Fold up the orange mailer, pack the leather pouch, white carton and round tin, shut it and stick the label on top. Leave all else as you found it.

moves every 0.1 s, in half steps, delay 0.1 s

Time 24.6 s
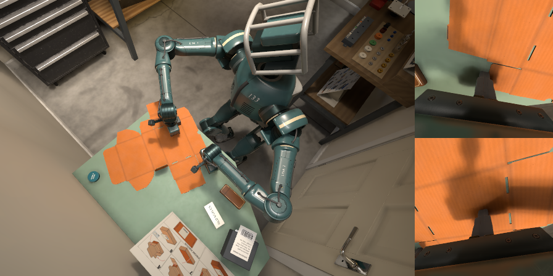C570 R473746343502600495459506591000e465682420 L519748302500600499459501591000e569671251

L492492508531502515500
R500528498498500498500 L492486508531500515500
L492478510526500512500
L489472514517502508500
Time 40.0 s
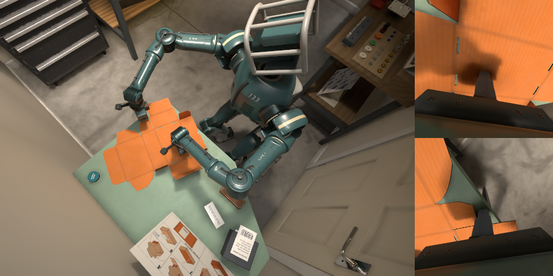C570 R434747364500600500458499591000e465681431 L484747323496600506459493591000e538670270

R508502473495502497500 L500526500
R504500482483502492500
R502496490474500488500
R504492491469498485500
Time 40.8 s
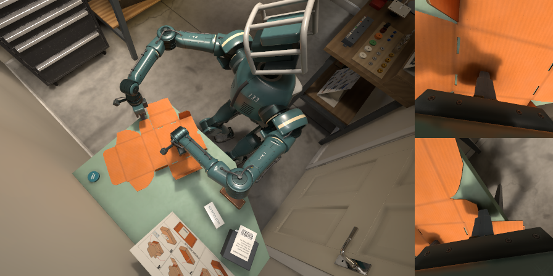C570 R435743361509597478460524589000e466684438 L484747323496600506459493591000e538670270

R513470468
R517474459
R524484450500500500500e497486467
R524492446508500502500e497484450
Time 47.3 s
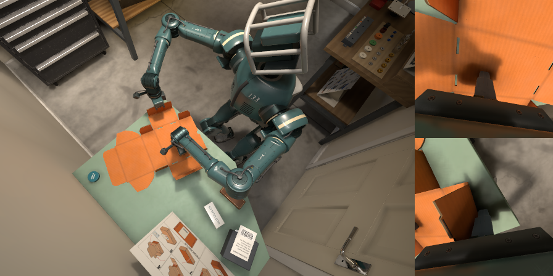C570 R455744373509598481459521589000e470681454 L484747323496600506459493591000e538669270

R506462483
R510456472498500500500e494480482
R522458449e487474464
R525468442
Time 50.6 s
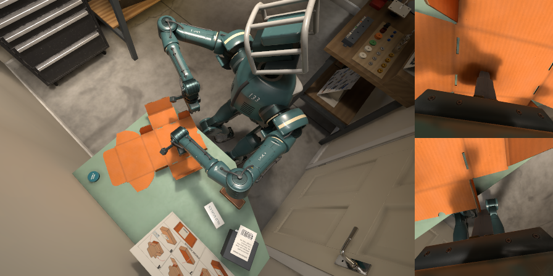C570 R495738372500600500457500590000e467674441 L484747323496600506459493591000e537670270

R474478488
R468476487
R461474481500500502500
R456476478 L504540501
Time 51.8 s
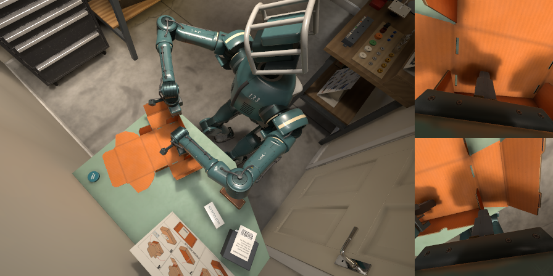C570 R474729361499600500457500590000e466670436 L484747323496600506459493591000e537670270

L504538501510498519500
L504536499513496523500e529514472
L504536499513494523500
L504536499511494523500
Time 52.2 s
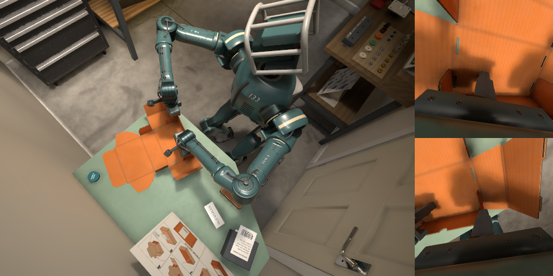C570 R473730361499600500457500590000e466670435 L484747323479597513459479589000e544670264

L504534501512496521500
L504534501508498512500
hold
hold
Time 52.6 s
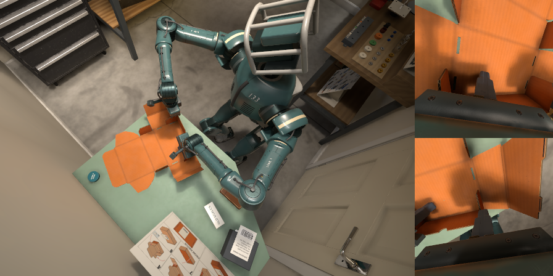C570 R473730361500600500457500590000e466670435 L484747323469594517460471587000e548671261

R496496499502502500540 L504542501
R493482496502496500540 L504546501
R480476489500470500540
R466478486500444500540 L504548501
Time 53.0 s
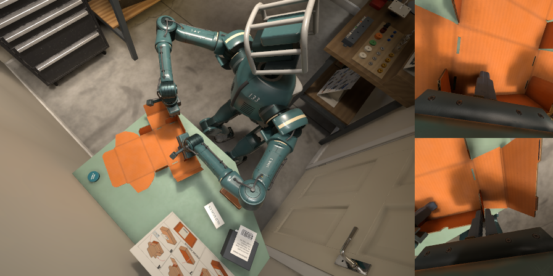C570 R472726360499600500450499587017e466669435 L484747323468593516460471587000e548671261

R459484483500430500540
R457488480500426500540
R455494480502426500540
R454500477502426500535e499500477
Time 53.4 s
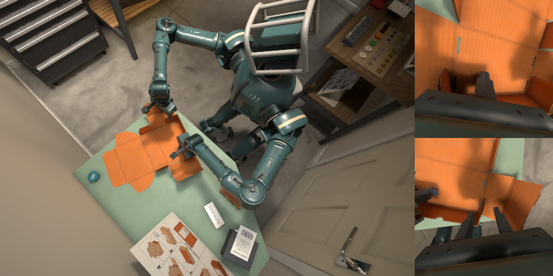C570 R465723357499600500418499557048e466670433 L484747323468593516460471587000e548671261

R456502478500426500500e499500477
R454502477500426500500e499504477
R450504476500428500500e498508471
R446508474502430500500e499510467
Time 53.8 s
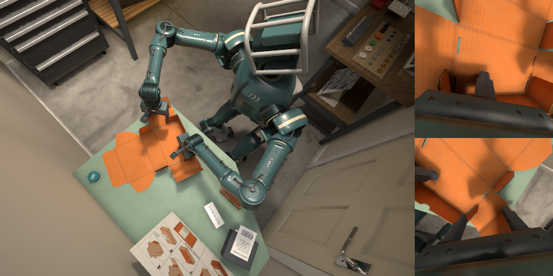C570 R456723353499600500400499507079e466670428 L484747323468593516460471587000e548671261

R436512467500432500500e500510455
R428518463500440500500
R439538472500456500500
R457558482500472500500
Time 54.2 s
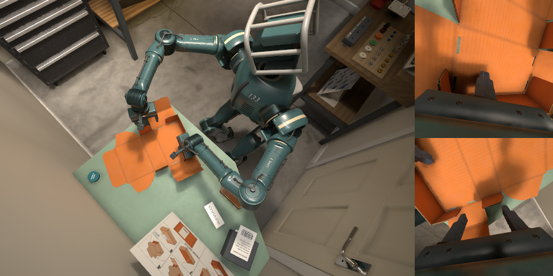C570 R443725347500600500407500464079e466673419 L484747323468593516460471587000e548671261

R475574494
R488576499
R495552503
R496522501
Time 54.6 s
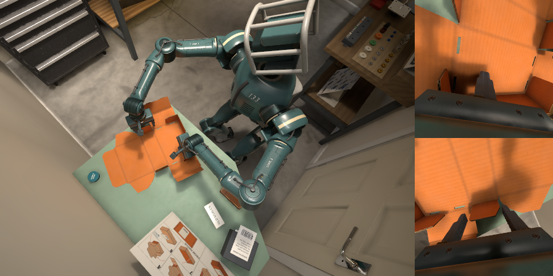C570 R439739346500600500410500456079e466680416 L484747323468593517460471587000e548671261

hold
R498504498
hold
R503504497 L504546501
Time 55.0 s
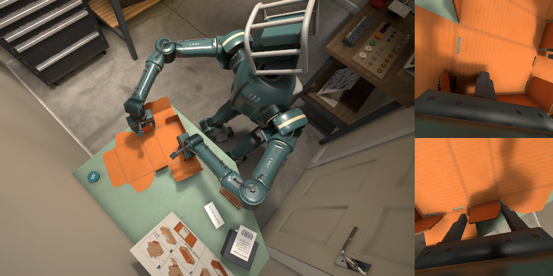C570 R439740346499600499410499456079e466681416 L484747323468593517460471587000e548671261

R507502497
R512494501
R515486505e499484514
R519482508503500497500
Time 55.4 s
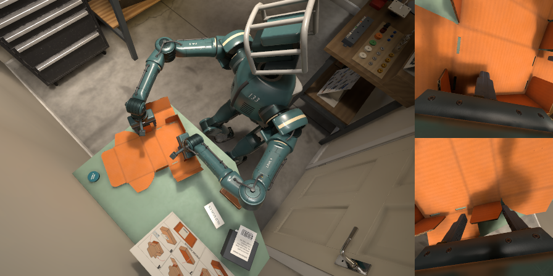C570 R441738346499600499410498456079e466680418 L484747323469593517460471587000e548671261

R522478511503498495500
R526476512504498491500
R531476517505500489500 L502546498502496500500
R539480517507500489500 L501546496
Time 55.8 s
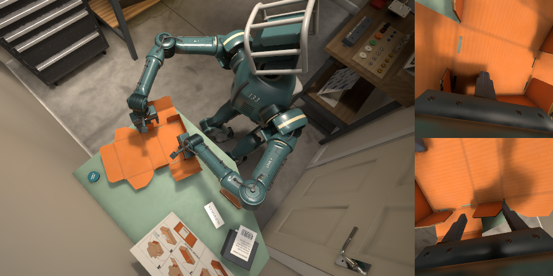C570 R445732348501600500410501456080e465677420 L484747323469593517461471587000e548671261

R549488521
R557496521506498491500
R558506523504498493500
R558520523500498498500e500500537
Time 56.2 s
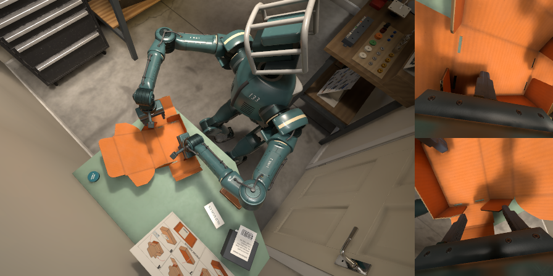C570 R454727352502600501410502456079e465675424 L484747323469593518461470587000e548671261

R552530522499500504500
R533532516500500502500
hold
R502522502
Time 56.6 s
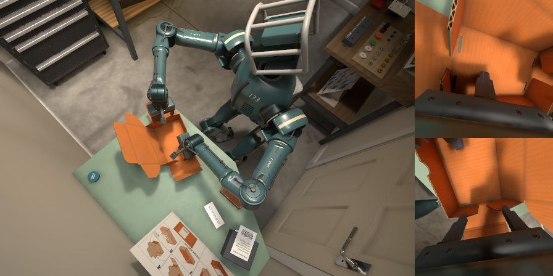C570 R462728355496600497410495456079e465674431 L484747323468593517461470587000e548671261

hold
R500522502506500493462
R499524504506504493500
R498526508506508493500
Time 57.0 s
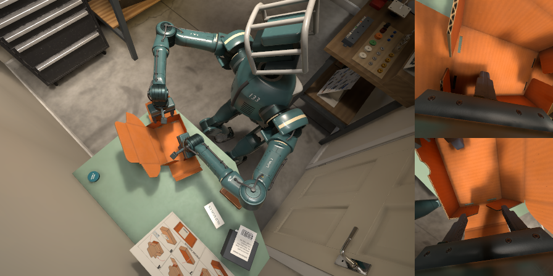C570 R463728355496600498410496456072e465674431 L484747323468593517461470587000e548671261

R500528508
R503530507
R503530505
R502528502
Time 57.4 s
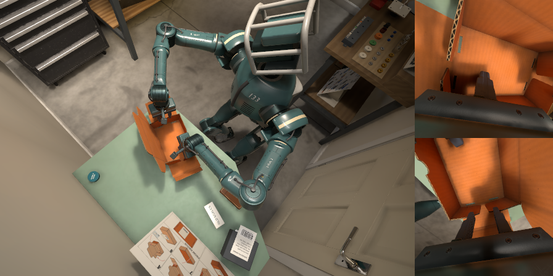C570 R463730356497600499409497459040e465675432 L484747323469593518461470587000e548671261

R500528502
hold
hold
R500534502503500497486
R502540502
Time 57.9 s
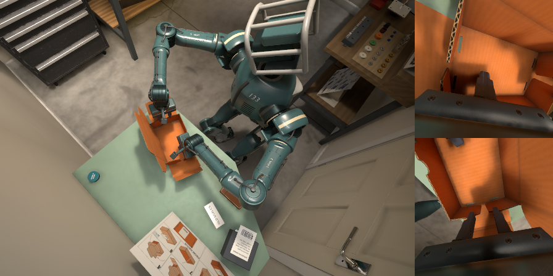C570 R464730356498600499409497459040e465675432 L484747323469593518461470587000e548671261

hold
L501546496500496502500
L501546496492496498500
L501546496483496494500
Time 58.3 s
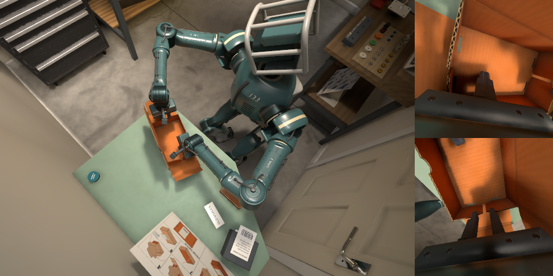C570 R464731356499600499409498459025e465675432 L484747323469593518461470587000e548671261

L501548496477496491500
L500542498480498489500
L499514506488498491500e472486526
L497478512
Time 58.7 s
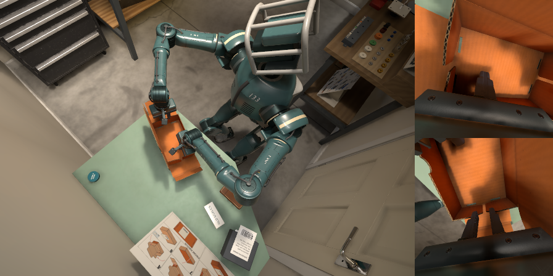C570 R464731356498600499409498459025e465675432 L484747323473596506460483590000e543669265

L498440510502500502500
L499414496504498509500
L503408476508498512500
L506412462509498516500e570468460
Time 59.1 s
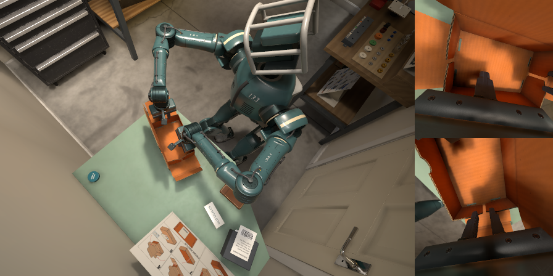C570 R464731356499600500409499459025e465675432 L484736324472596505459484590000e545663265

L511430441508496520500e586480454
L515452425505494524500
L518472410502492527500
L518482400502492529500
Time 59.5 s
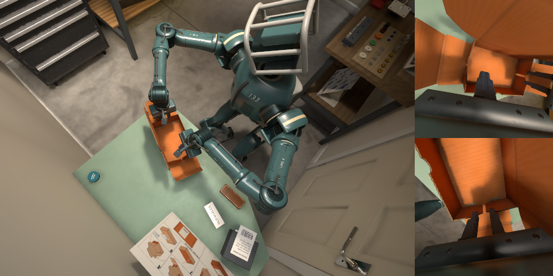C570 R464731356499600500409499459025e465675432 L487721313459591509459473587000e562659256

L521488396502492529500
L523492399501492525500e619542473
L531498400504494519500e616540487
L534506405508496512500
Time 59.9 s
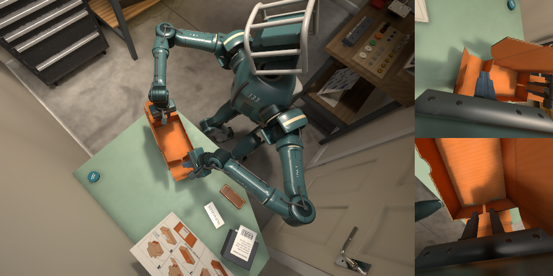C570 R464731356499600500409499459025e465675432 L492717293441580507461464585000e587667248

L533522415508498508500
L526538430507500504500
L516564454506500501500
L505580477
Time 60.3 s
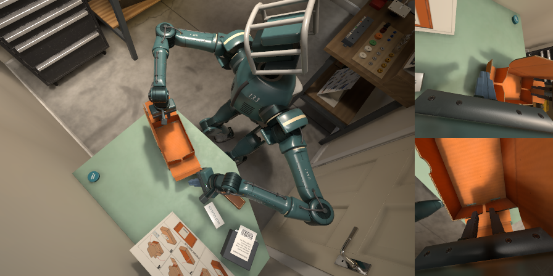C570 R464731356499600500409499459025e465675432 L499721275435575510463456582000e606675248

L500560492502500500500
hold
L498504500
hold
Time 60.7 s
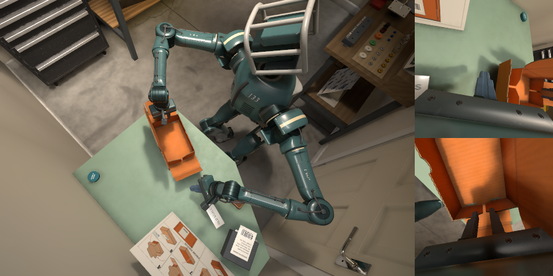C570 R464731356499600500409499459025e465675432 L500731272434574512463455581000e608678248

hold
hold
L496504499
hold
L496504499
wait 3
L488512518502500500540
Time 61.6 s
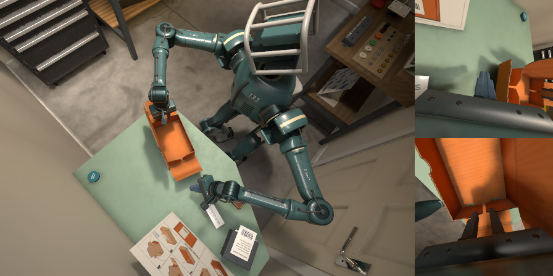C570 R464731356499600500409499459025e465675432 L500732272434574512463455581000e607678248

L477522538506500501540
L475530550508500502540
L475528548509500504535e458496497
L476526542519500508500
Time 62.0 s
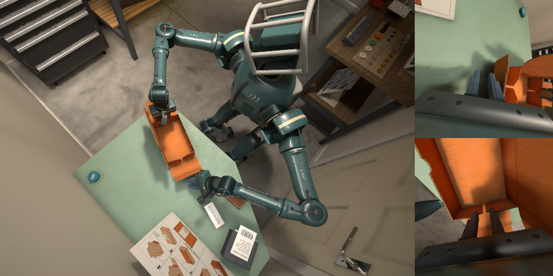C570 R464731356499600500409499459025e465675432 L496736280433573515464451579024e602678247

L477520540528502512500
L481516541534502514500
L481506541533502516500
L480502543530502513500
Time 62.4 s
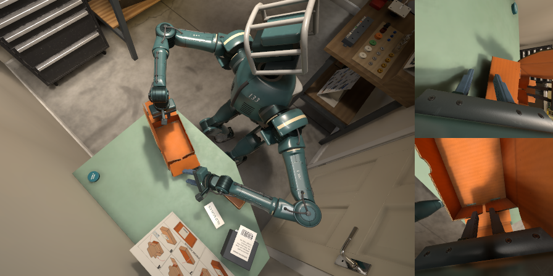C570 R464731356499600500409499459025e465675432 L492738288427562528469433568045e598680246

L480502545524502510500
L483494541514502503500
L485488538
L482480543490504490500
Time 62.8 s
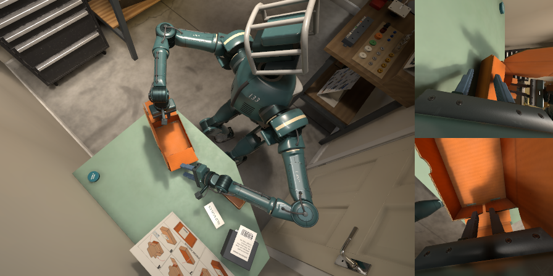C570 R464731356499600500409499459025e465675432 L489734295422551536475421557046e597682246

R498530502500502498500 L479474549480502487500
L477480548471500485500
L479492540467500484500e421472507
L480502534465500484500e418468510
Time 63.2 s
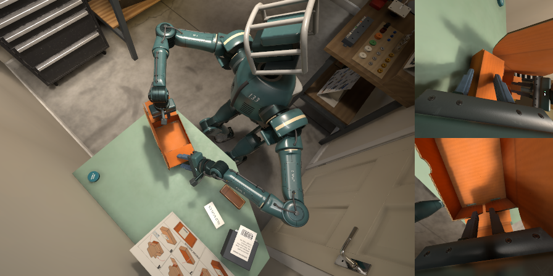C570 R464731356499600499409499459025e465675432 L485730304427562528469433568045e587681246

L483506529465500484500
L487512522465500482500
L488514516465500482500
L492518510465500484500
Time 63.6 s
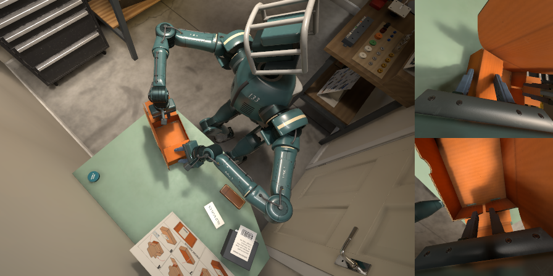C570 R464731356499600499409499459025e465675432 L482730309435575511463456582045e571675250

L495522505465500484500
L495526503467500482500
L496532501469500483500
L499540496472500486500e450492530
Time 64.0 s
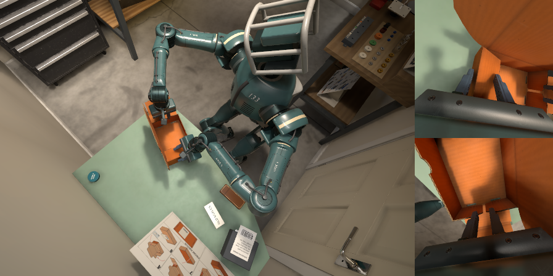C570 R464731356499600499409499459025e465675432 L482735310445583488459486590045e553670258

L500546490480500489500e464504523
L500534490e483506513
hold
L498504498500500500500
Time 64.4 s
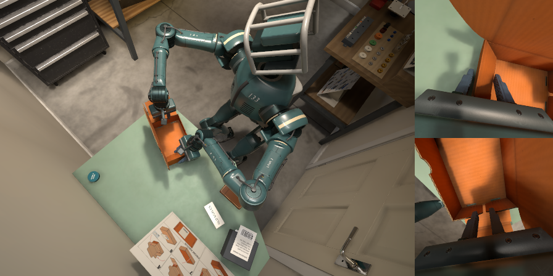C570 R464731356499600499409499459025e465675432 L482741309449584480459497591045e549670261

hold
hold
L502504490497500497495
L505506485493500496500
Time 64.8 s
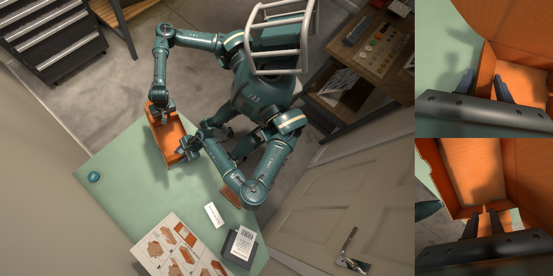C570 R464731356499600499409499459025e465675432 L482741309449583480459497591045e549670260

L503504486495500497495
L502502490497498497495
L500498492498498498500
L500498492498498500495
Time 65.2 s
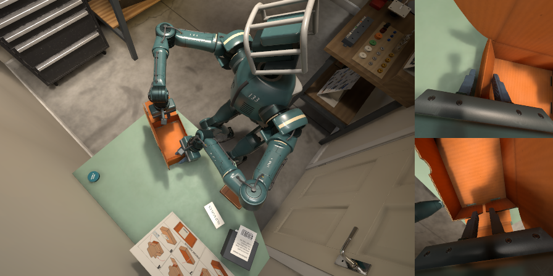C570 R464731356499600499409499459025e465675432 L483741308450584478459500591037e549670260

hold
L500500492498500500495
hold
L500502492498498498495
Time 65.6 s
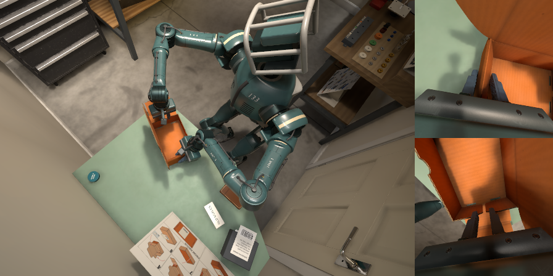C570 R464731356499600499409499460025e465675432 L483741308449583478460500591029e549669260

hold
L500502492498498500495
hold
L499500494500498500495
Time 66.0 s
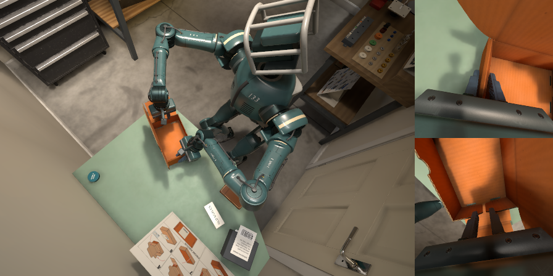C570 R464731356499600499409499460025e465675432 L483741308450583478459500591022e549669260

hold
L497500495498500498495
hold
L497500497500500500495
